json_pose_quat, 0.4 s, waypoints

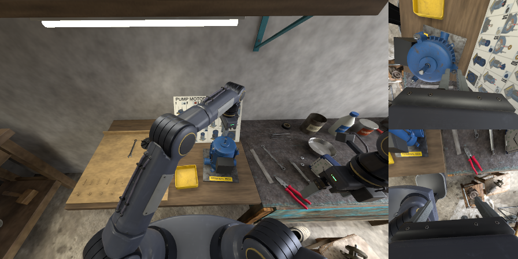R 173 -381 1171, 0 0 -100, 0 -100 0, 104. L 503 -168 1074, 0 0 -100, 99 13 0, 16. Base. Camera 52 -5 1574, 69 -2 -73, -3 -100 0
{"right": {"position": [0.173, -0.381, 1.171], "rotation": [0.001, 1.000, 0.001, 0.001], "gripper": 0.104}, "left": {"position": [0.503, -0.168, 1.074], "rotation": [0.001, 0.661, 0.751, -0.001], "gripper": 0.016}, "base": [0.000, 0.000, 0.000]}

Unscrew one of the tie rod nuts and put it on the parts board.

{"left": {"position": [0.504, -0.167, 1.074], "rotation": [-0.001, 0.872, 0.490, -0.001]}}
